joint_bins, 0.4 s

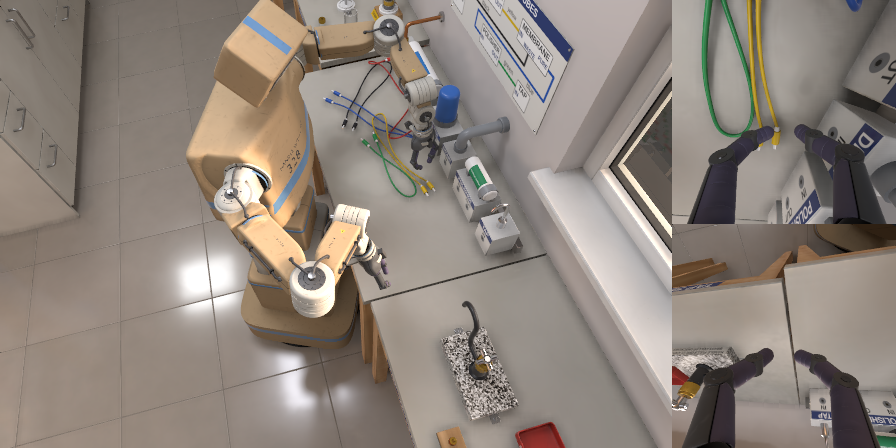R joints 98 47 -102 131 -79 -23 68, 387 -275 128, 38 1 -92, -24 97 -9, 23, tips 0 -20 146, 0 20 147. L joints 96 21 -111 85 -65 0 20, 466 191 72, 14 -4 -99, 69 72 7, 23, tips 0 20 146, 0 -19 146. Torso joints 503. Base. Camera 415 -836 1328, -14 51 -85, 98 17 -6

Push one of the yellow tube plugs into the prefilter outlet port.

128 128 128 129 128 128 129 49 128 128 128 128 128 128 118 98 118 71 133 158 89 47 128 128 128 128 128 128 128 128 128 128
